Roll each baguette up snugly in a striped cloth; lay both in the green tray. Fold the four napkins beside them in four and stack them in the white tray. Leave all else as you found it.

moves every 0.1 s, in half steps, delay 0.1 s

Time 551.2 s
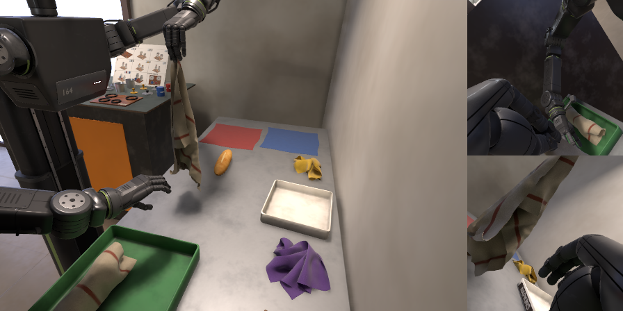C528 R453602382541577549549436559042t513512604i517567606m504567605r489567602l477569592e359555329 L461524431491599486554517583000t510463604i518461605m503459607r490461602l476460592e458497525

R498498503502502501500
R499498506504502505500
R499496509508504510500e501512505
R500496512512504514500e500516507
R501496514517506522500e502518508
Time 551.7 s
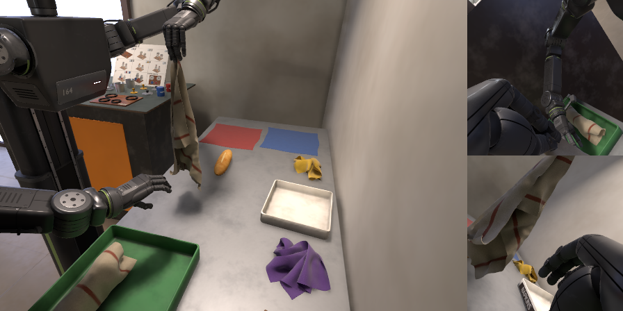C528 R453601382539577551552436556042t513512604i517567606m504567605r489567602l477569592e359555329 L461524431491599486554517583000t510463604i518461605m503459607r490461602l476460592e458497525

R502496517521508527500e505516508
R504494521524510530500e508514507
R503494523525510533500e509514508
R505494524526510534500e510512506
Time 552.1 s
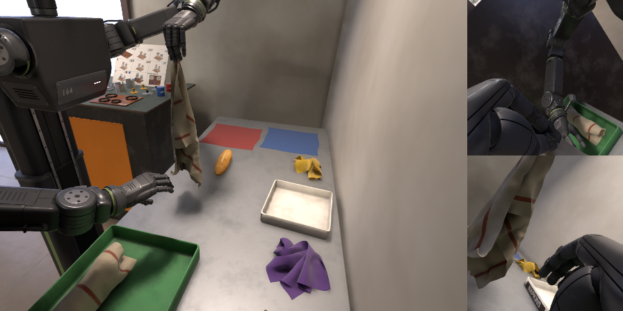C528 R454601385530575559564439546042t513512604i517567606m504567605r489567602l477569592e360558330 L461524431491599486554517583000t510463604i518461605m503459607r490461602l476460592e458497525

R503494523526510534500e510512506
R503494523526510534500e510512506
R502494524526512534500e510510506
R502496524526512534500e511508504
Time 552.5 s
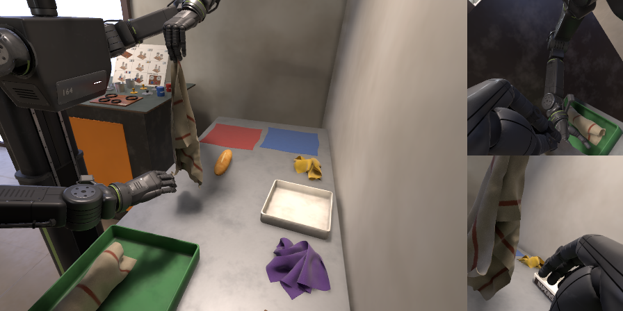C528 R454600389518570569578447533042t513512604i517567606m504567605r489567602l477569592e361560331 L461524431491599486554517583000t510463604i518461605m503459607r490461602l476460592e458497525

R503496523526512534500e511510504
R503496523528510535500
R503494523528510535500
R502496524526510534500
